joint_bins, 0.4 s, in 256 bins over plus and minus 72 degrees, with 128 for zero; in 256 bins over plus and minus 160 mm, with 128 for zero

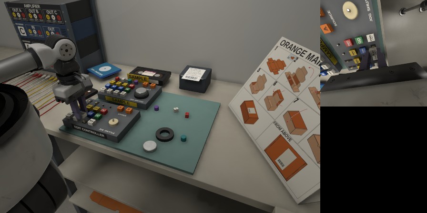R joints -101 87 85 113 91 96 71, 564 320 60, 0 0 -100, -99 -12 0, 19. Torso joints 588. Base. Camera 227 -218 470, 69 45 -57, 52 -85 -4

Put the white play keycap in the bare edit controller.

128 127 129 128 129 127 128 0 128 128 128 128
